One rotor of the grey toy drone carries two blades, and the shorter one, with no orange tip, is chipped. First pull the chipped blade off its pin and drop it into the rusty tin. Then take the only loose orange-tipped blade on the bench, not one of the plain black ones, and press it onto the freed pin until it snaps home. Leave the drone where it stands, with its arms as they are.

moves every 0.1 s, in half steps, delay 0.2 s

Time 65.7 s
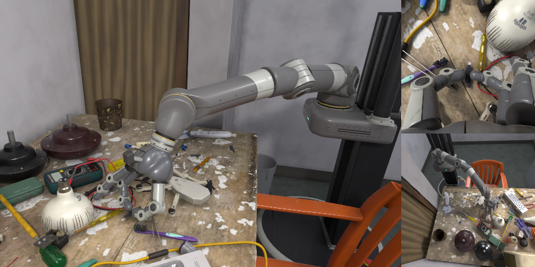C523 R459613391462586466425493566009t500482658i530597675m500514659r470619661e570541464

R502466501495500505500i500507496r500493505
R502472499497500503500i500510495
R498484501i500509495m500497499
Ri500506496
hold
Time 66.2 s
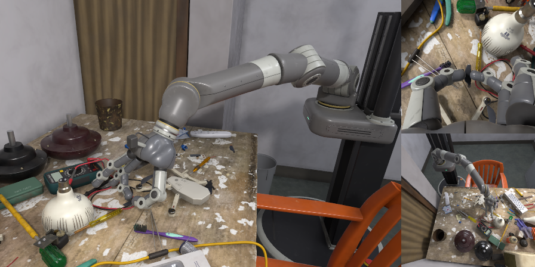C523 R459605391459583462425493566009t500482658i530604672m500514659r470609669e574532462

R501500502
Ri500502499r500501499
R500498500
R500482500493498506500e517474495
R499460504483498515500e534436495
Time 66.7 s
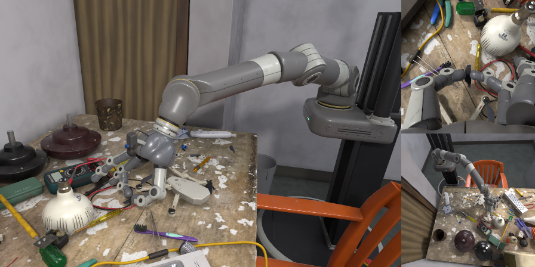C523 R459605391459583462425493566009t500482658i530609669m500514660r470608669e574532462

R493444529483506515500
R481442561488514507500
R471446584492520500500r500500501
R464452599495524497500
R459462604497524497500m500496498
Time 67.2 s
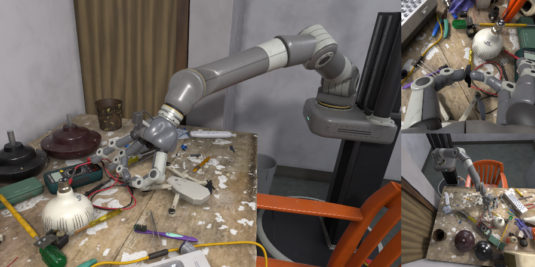C523 R455592400450574455430495571008t500482658i530609668m500514660r470609668e580515465

R458470605499524498500t500503499i500498501r500498501
R458474605499524498500i500495503m500495498r500498501
R458474605499524498500i500493504m500494497r500496502
R456474607498524501500t500504498i500493504r500494504e490494515
R456478607498524501500i500493504m500494497r500493504
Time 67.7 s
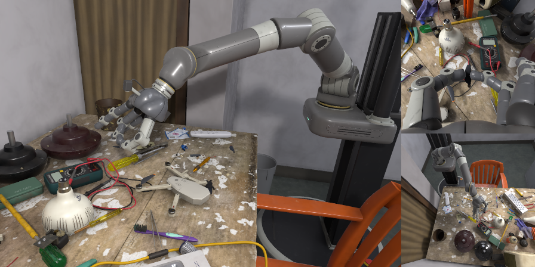C523 R444583428442574466448499585008t500482658i530606670m500514660r470607670e578508472

R456480607499524502500i500493504r500494503
R456482607499524504500
R457482609498524507500t500503498i500496502m500495497r500496502
R458484606498522509500t500502499i500502499m500497499r500499500
R457488609498522509500i500507496r500504498
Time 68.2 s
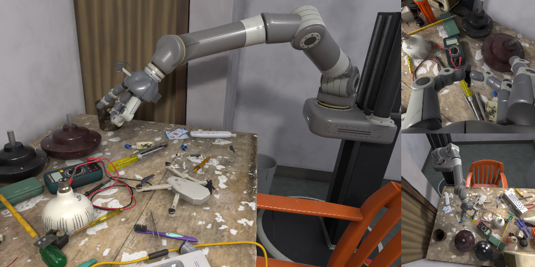C523 R430576461433572479470500595008t500482658i530596676m500514660r470599675e573507478

R456490607499522511500i500509495r500508496
R457492609499522511500i500509495r500508495e477512521
R459496608499520511500m500497498r500506497e475514523
R462500605499518511500e473512530
R467506600499516511500i500502499r500502499
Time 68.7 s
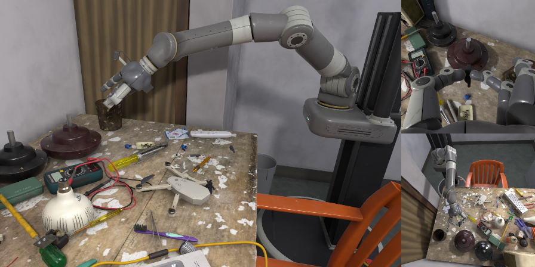C523 R418574491425565493490500600008t500482658i530606670m500514660r470606670e566509485

R471514595500514508500t500503498i500500501m500496498
R475520592500510506500i500497502r500499501
R478522589500508506500m500497499r500497502
R481524586500508506500i500500499m500497498r500499501
R484522571500508506500t500502499i500502499r500502498
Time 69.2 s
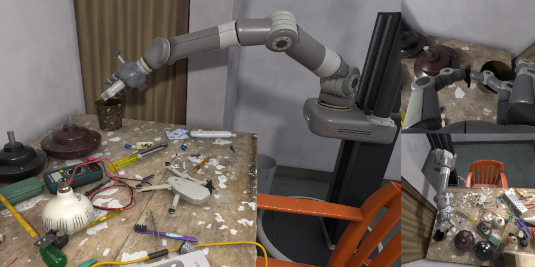C523 R410578518420560501502500600008t500482658i530605672m500514660r470607670e559512496

R487516553i500503498m500497498
R494508531501502502500i500502499
Ri500502499r500501499
hold
hold
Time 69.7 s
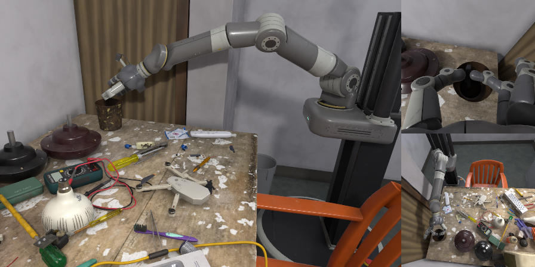C523 R407581530418558504505500600008t500482658i530608670m500514659r470609669e555514503

Rm500498499
Rt500501500m500499500
Rt500499500m500501500
Rt500498500m500502500
Rt500496500m500503500
Rt500490500i500507495m500510500r500507495
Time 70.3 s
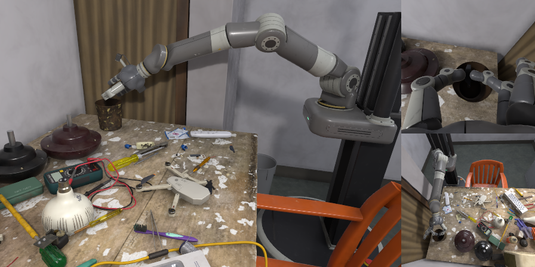C523 R407581529418558504505500600009t500482658i530609669m500514660r470609669e555514503

Ri500511492m500510501r500511492
Ri500512491r500511492
Ri500508493r500508494
Ri500505496r500506496
Ri500503497m500501500
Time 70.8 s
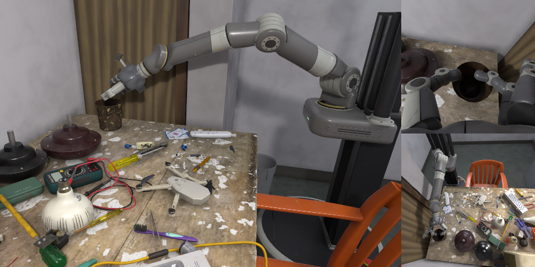C523 R407581530418558504505500600029t500473658i530621661m500525660r470620661e555514503

hold
Ri500504496
Ri500504496r500501498
Ri500505496
Rr500503497
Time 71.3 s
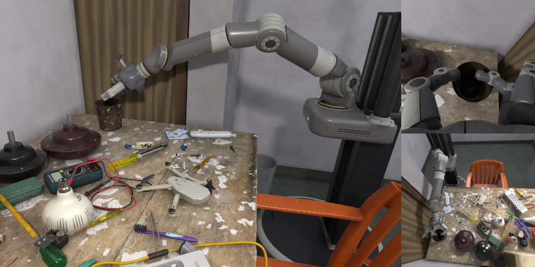C523 R407581529418558504505500600031t500472658i530621660m500526660r470622660e555514503

Ri500503497r500503497
Rr500503497
R507496486500504500500r500503497
R515490465499506498500r500503497
R527480437501508496500r500503497e528506426
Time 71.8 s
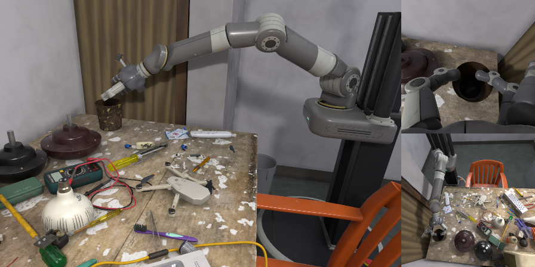C523 R407581529418558505507500600031t500472658i530625656m500526660r470619662e556513501

R537474420501512496500e540514400
R549476406500518494500r500506494
R563478409500522492500
R579488425499530490500
R595498444497536490500
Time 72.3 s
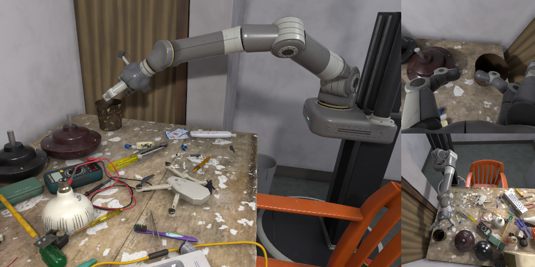C523 R421575506424563517522501598031t500472658i530625656m500526660r470619662e568517477

R604506462497540490500
R608512479497542490500
R610518485497542488500
R610520487495542489500
R611522489495544489500e552544455
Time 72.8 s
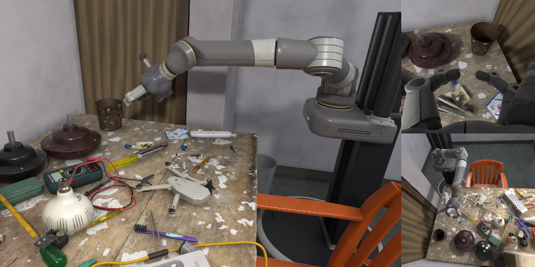C523 R451578498440570539555502583031t500472658i530625656m500526660r470619662e588527453

R611522489496544486500e546544463
R609520490496544486500r500503497
R609520490494544487500
R611520489494544487500r500503497
R611522489494542487500r500503497
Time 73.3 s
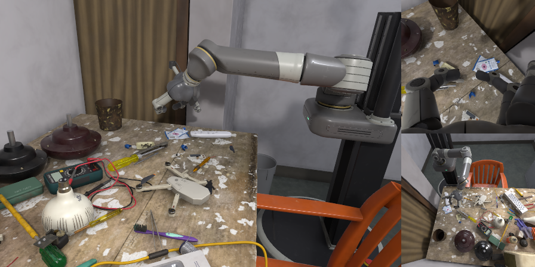C523 R481584495465577554583500555031t500472658i530625656m500526660r470617663e602535443

R608522488495540489500
R608524486495540489500r500505496
R604526480495536489500
R598528478495530491500
R595528475496524493500r500505496
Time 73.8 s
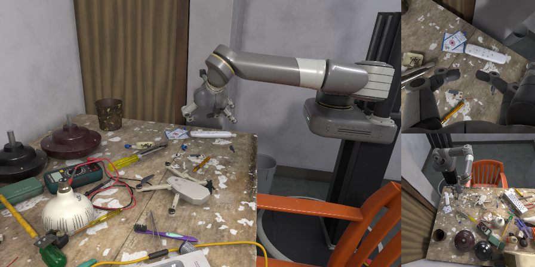C523 R508589492488581557596495527031t500472658i530625656m500526660r470619662e614538439

R592530471496522493500r500505496
R578532473497518495500
R561532480497514497500
R538532488497510497500
R515532494r500502498
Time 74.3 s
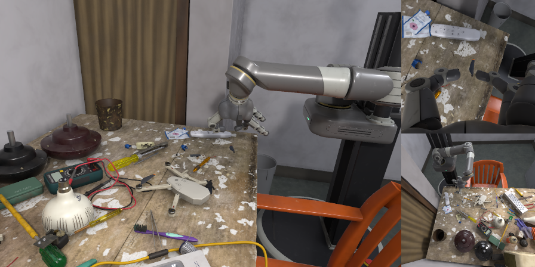C523 R532598485501583555599493509031t500472658i530625656m500526660r470623659e629541436

R502524499
R500510500
hold
Rr500503497
hold
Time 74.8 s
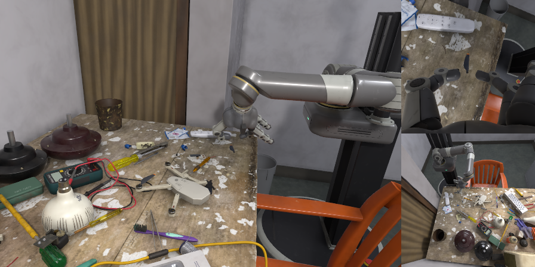C523 R532602484502584555599492508031t500472658i530625656m500526660r470623659e629543435

hold
R500516516496500501500t500501499i500499501m500499499r500502498
R500532531493502504500t500503499i500496503m500496498r500500499
R499540535491502505500i500500501m500498500r500503498
R499540533493500504500t500501499i500499501m500498499r500503497
R500534523494500502500t500502499i500495504m500496499r500499500
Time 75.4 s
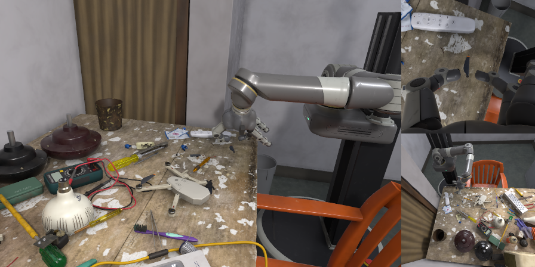C523 R532609490501586550600495507027t500474657i530623658m500523659r470622660e628545435

R500528508t500499500i500501499m500499500r500502498
R501524502t500501500i500498502m500497500r500498502
R500522500t500500501i500504497m500502501r500503497
R500514500
hold
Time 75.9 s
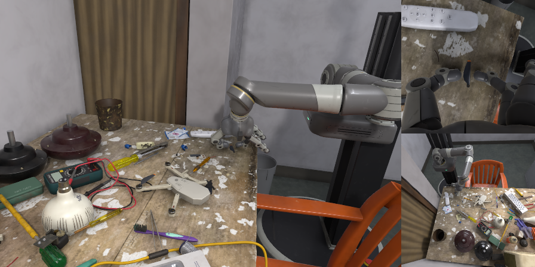C523 R532616492500587549600495507023t500475656i530623658m500522659r470622659e627549435

R502506499500500500500
Rt500499502
hold
R502508499t500499503
R502510499t500503502m500496500
Rt500504502
R502510499t500504501m500496500
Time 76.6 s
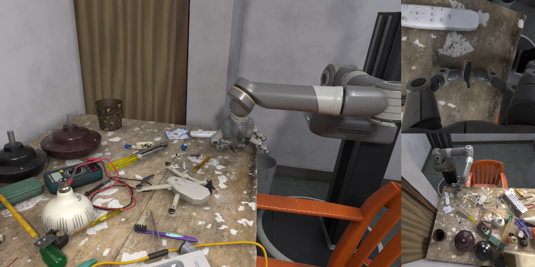C523 R532616492499587549600497507025t500475657i530625657m500523660r470624657e628550435

Rm500496500
Rm500496500
Rt500502501m500496500
Rt500498501m500496500
Rm500496500
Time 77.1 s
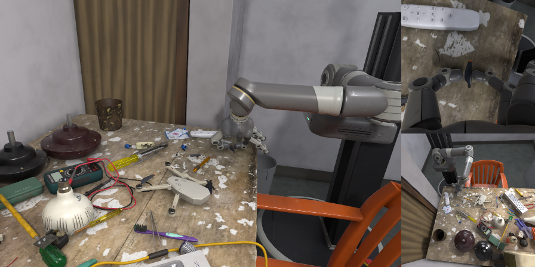C523 R532616492499587549600497507014t500478657i530625657m500516660r470624657e628550435

Rm500496500
Rm500496501
Rm500496501
Rm500496501
Rt500502501m500499499r500500501
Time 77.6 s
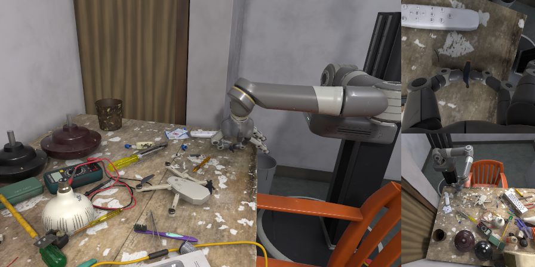C523 R532616492500587549600497507010t500477656i530625657m500510660r470624657e628550435

Rt500504501i500497503m500497498r500498502
Rt500505500i500492507m500496497r500493506
Ri500491507m500495497r500493506
Ri500491507m500494497r500492506
Ri500492506r500492506
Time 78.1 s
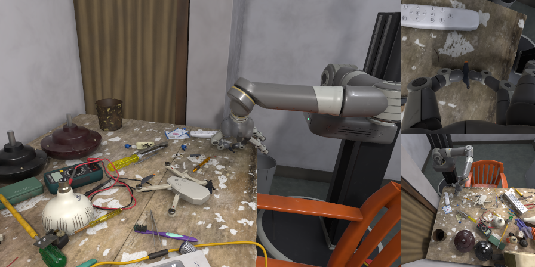C523 R532616492500587549600497507008t500478656i530620661m500510660r470620660e628550435

Ri500492505r500492506
R504508499i500492505r500492505
R504502499i500493504r500492505
R502494499i500492504r500492505
R502484499i500493504r500492505
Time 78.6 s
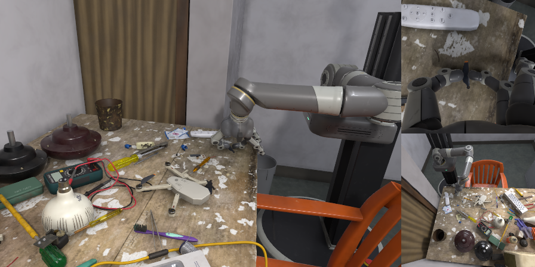C523 R532616492500587549600496507008t500478656i530607670m500510660r470608669e628549435

R501474502t500503499i500494503m500495498r500492504
R500468500i500498501m500496498r500497501
R500466500i500501499
R500474500t500502499i500504497m500497499r500504498
R500486500i500507496m500498499r500506497
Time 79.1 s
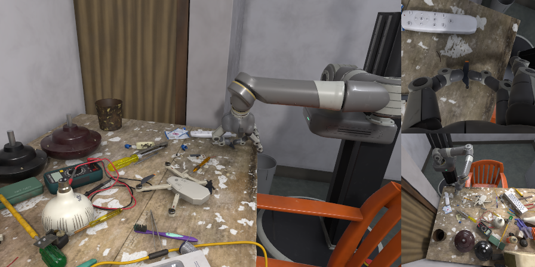C523 R532609492500587549600496507008t500478658i530599675m500509660r470600674e628545435

R500494500i500508496r500507496
Rt500503499i500507497m500496499r500506496
hold
hold
R486486487499492498500t500503499i500502498m500496498r500502499
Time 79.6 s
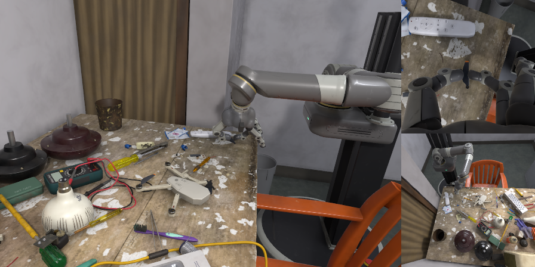C523 R532607492500587549600496507008t500479658i530609669m500510661r470607669e628543435

R474468472499482498500
R464456460501476498500t500504498i500501499m500495497r500499501
R456454452501468498500i500496502m500494497r500496502
R445462442499458498500t500505498i500493504m500493496r500493504
R441476433498450501500i500492505r500492505
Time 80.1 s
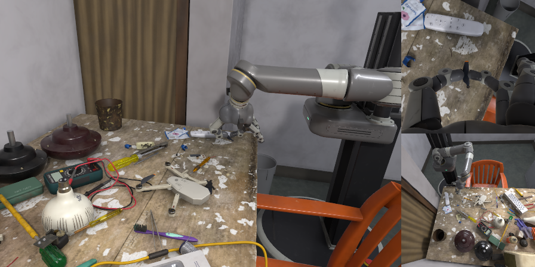C523 R526600485495587549597494521008t500479658i530610668m500510661r470609669e627537437

R437488428499444502500t500506497i500492505m500492495r500493504
R435498426499438502500i500492504m500491495r500493504
R433502427499436502500r500494503
R433502427499436502500e493482506
R433502427497436503500i500498501e486478508
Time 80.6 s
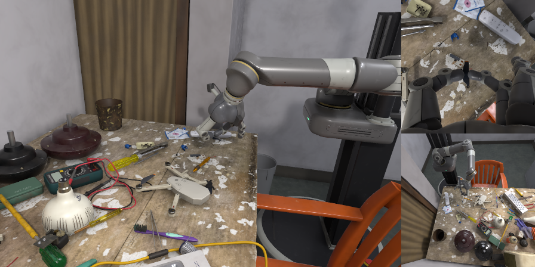C523 R508595466472588540574493567007t500479658i530598675m500510661r470598675e626531438

R431502427497436503500
R431502427497436503500
R431502427497436503500
R431502427494436502500
R431502427494436502500
